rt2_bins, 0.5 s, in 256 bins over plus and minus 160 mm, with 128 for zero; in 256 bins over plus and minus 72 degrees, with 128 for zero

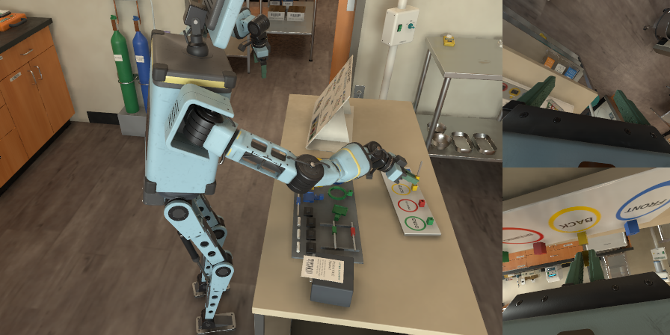R 754 -273 63, 83 -19 -53, 23 97 0, 12. L 337 401 245, 8 22 -97, -6 97 21, 110. Base. Camera -44 -1281 992, 16 78 -60, 98 -20 -1

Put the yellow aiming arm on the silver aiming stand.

0 128 128 124 128 128 128 186 128 128 128 128 128 128 0 128 128 128
